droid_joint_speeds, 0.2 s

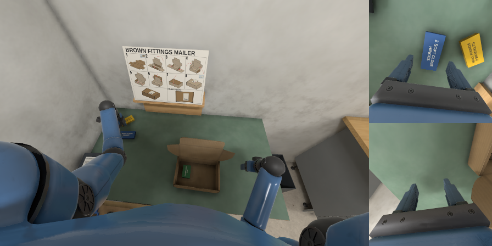R joints 19 -15 127 5 -98 -19, 376 -297 134, 26 1 -96, -1 100 0, 60. L joints 31 30 64 0 -94 -114, 536 490 89, 0 0 -100, 99 13 0, 78. Torso joints 760. Base. Head 8 55. Camera 102 10 875, 57 8 -82, 14 -99 0

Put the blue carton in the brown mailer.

[-0.01, 0.01, -0.01, 0.00, 0.00, 0.01, 0.36, 0.00, 0.01, -0.02, 0.00, 0.01, 0.00, 0.17, 0.000, 0.000, 0.000, 0.00, 0.00, 0.00]
